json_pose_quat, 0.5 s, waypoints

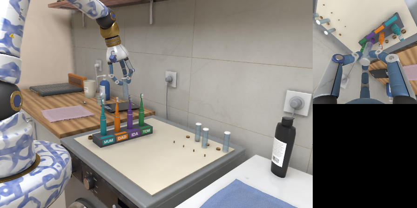R 537 156 276, 29 -7 -95, -25 96 -15, 18, tips 0 -15 145, 17 10 145, -15 9 145. Base. Camera -27 -634 441, 66 70 -26, 73 -68 3
{"arm": {"position": [0.537, 0.156, 0.276], "rotation": [0.143, -0.137, 0.979, -0.054], "gripper": 0.018, "thumb": [0.000, -0.015, 0.145], "index": [0.017, 0.010, 0.145], "middle": [-0.015, 0.009, 0.145]}, "base": [0.000, 0.000, 0.000]}

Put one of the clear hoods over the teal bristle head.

{"arm": {"position": [0.458, 0.197, 0.291], "rotation": [0.117, -0.133, 0.983, -0.043], "gripper": 0.023, "thumb": [0.000, 0.014, 0.126], "index": [-0.019, -0.010, 0.115], "middle": [0.020, -0.011, 0.115]}}
